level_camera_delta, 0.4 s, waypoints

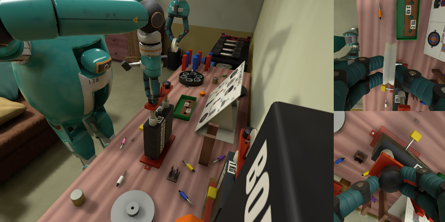R -32 307 492, 3 100 8, -28 -7 96, 23, tips 0 -20 145, 12 20 147, -12 20 147. L 48 210 823, -4 100 2, 92 4 -38, 9, tips 0 13 145, 12 -13 146, -12 -13 146. Base. Camera 623, 3 60 80, 100 -4 0

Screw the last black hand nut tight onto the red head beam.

R499500501505606507485t500514494i500487496m500487496 L500499500500500500491t500485494i500511496m500512495 B500500500
